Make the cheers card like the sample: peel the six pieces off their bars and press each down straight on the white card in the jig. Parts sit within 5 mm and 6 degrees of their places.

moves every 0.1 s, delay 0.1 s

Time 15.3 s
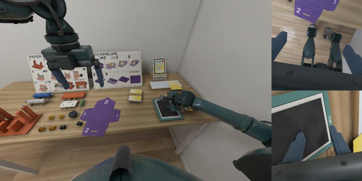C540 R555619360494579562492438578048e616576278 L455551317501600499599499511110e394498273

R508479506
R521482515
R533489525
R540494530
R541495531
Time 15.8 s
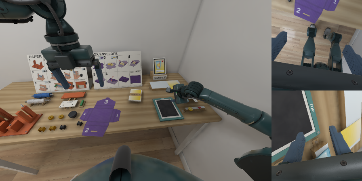C540 R566611368494579561492438578048e619571278 L455551317501600499599499511110e394498273

R540495532
R538496534
R530498537
R520500538
R508502533
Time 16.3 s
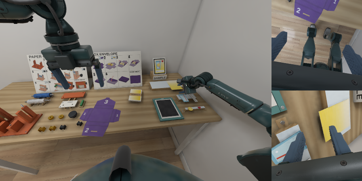C540 R585609386493579561492439579048e618568282 L455551317501600500599499511110e394498273

R500504525
R498503513
R499501504
hold
hold
hold
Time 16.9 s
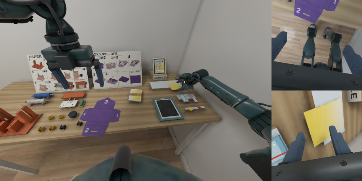C540 R586610394493579561492439579048e611570289 L455551317501600500599499511110e394498273

R500500500
R502503503
R505510507
R505516511501500500500
R504518514
R503517514
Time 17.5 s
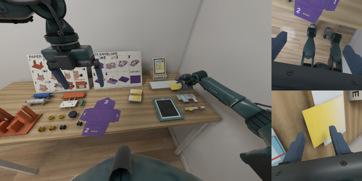C540 R588614397494579561492438578048e609571291 L455551317501600499599499511110e394498273

R501513511
R499504508
R499491507
R500486505
R500491502
